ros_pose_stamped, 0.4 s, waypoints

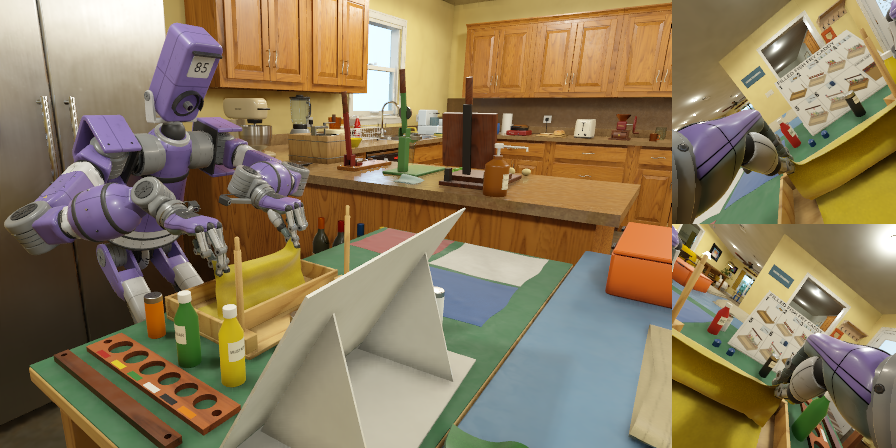R 670 -271 117, 50 1 -87, 87 0 50, 0, tips 15 40 125, 24 49 125, 7 50 126, -10 43 56. L 668 -54 116, 49 1 -87, -87 -1 -49, 0, tips 17 -40 126, 20 -51 126, 7 -45 63, -10 -43 55. Base. Camera 1345 -767 424, -60 76 -26, 79 62 1
right_pose: {position: {x: 0.6700, y: -0.2707, z: 0.1172}, orientation: {x: 0.681, y: 0.686, z: 0.184, w: 0.179}}
right_gripper: {position: 0.0000}
right_thumb: {thumb_x: 0.0147, thumb_y: 0.0398, thumb_z: 0.1251}
right_index: {index_x: 0.0245, index_y: 0.0488, index_z: 0.1253}
right_middle: {middle_x: 0.0070, middle_y: 0.0501, middle_z: 0.1262}
right_ring: {ring_x: -0.0101, ring_y: 0.0428, ring_z: 0.0557}
left_pose: {position: {x: 0.6681, y: -0.0543, z: 0.1161}, orientation: {x: -0.689, y: 0.679, z: -0.178, w: 0.180}}
left_gripper: {position: 0.0000}
left_thumb: {thumb_x: 0.0168, thumb_y: -0.0399, thumb_z: 0.1260}
left_index: {index_x: 0.0203, index_y: -0.0506, index_z: 0.1257}
left_middle: {middle_x: 0.0065, middle_y: -0.0449, middle_z: 0.0627}
left_ring: {ring_x: -0.0101, ring_y: -0.0429, ring_z: 0.0555}
base: {forward: 0.0000, left: 0.0000, turn_left: 0.000}

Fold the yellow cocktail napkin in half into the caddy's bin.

right_pose: {position: {x: 0.7027, y: -0.2714, z: 0.1265}, orientation: {x: 0.680, y: 0.685, z: 0.187, w: 0.181}}
right_thumb: {thumb_x: 0.0159, thumb_y: 0.0549, thumb_z: 0.1197}
right_index: {index_x: 0.0220, index_y: 0.0422, index_z: 0.1227}
right_middle: {middle_x: 0.0058, middle_y: 0.0427, middle_z: 0.1223}
right_ring: {ring_x: -0.0101, ring_y: 0.0429, ring_z: 0.0556}
left_pose: {position: {x: 0.7006, y: -0.0546, z: 0.1260}, orientation: {x: -0.687, y: 0.678, z: -0.184, w: 0.186}}
left_gripper: {position: 0.0004}
left_thumb: {thumb_x: 0.0163, thumb_y: -0.0573, thumb_z: 0.1200}
left_index: {index_x: 0.0195, index_y: -0.0360, index_z: 0.1200}
left_middle: {middle_x: 0.0065, middle_y: -0.0447, middle_z: 0.0629}
left_ring: {ring_x: -0.0100, ring_y: -0.0428, ring_z: 0.0557}
base: {forward: -0.0001, left: 0.0000, turn_left: 0.000}
